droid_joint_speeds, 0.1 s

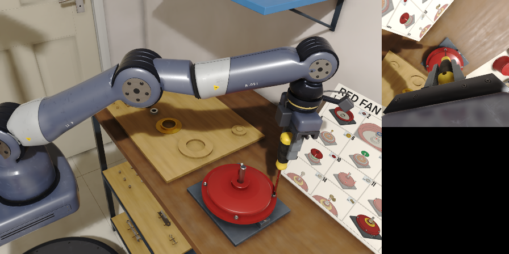R joints 38 67 7 0 106 -12, 573 -407 210, -1 1 -100, -45 -89 0, 31. Torso joints 498. Base. Camera 52 -738 715, 46 63 -62, 82 -57 3

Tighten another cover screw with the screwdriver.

[-0.01, -0.04, 0.08, -0.04, -0.09, 2.11, 0.80, -0.001, 0.000, 0.000, 0.00]
